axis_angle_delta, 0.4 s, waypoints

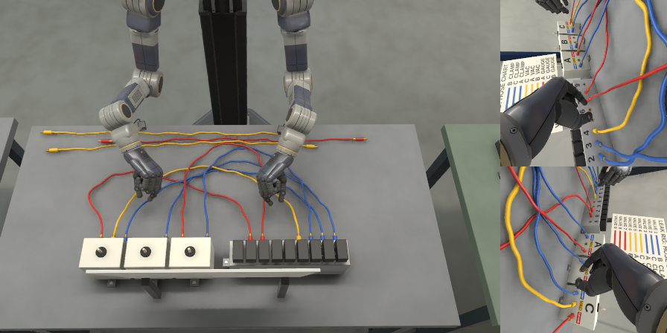R 573 -210 98, 66 -22 -72, 36 93 4, 8, tips 15 31 124, 15 63 125, 7 44 74, -10 40 66, -21 39 60. L 589 159 99, 69 21 -70, -33 94 -4, 7, tips 15 -31 125, 16 -62 126, 6 -44 74, -10 -40 66, -21 -39 59. Base. Camera 1076 81 1202, -47 1 -88, 1 100 0

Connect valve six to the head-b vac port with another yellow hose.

right position: -8.8 -12.6 -0.7; rotation: -0.04 -0.03 -1.00 23.2; thumb: 0.0 -0.1 0.0; index: 0.0 0.0 0.0; middle: 0.0 0.0 0.0; ring: 0.0 0.0 0.0; little: 0.0 0.0 0.0
left position: -8.7 3.8 -0.5; rotation: 0.01 -0.02 1.00 22.8; gripper: 0.7; thumb: 0.1 0.0 0.0; index: 0.0 0.0 0.0; middle: 0.0 0.0 0.0; ring: 0.0 0.0 0.0; little: 0.0 0.0 0.1
base: 0.0 0.0 0.0
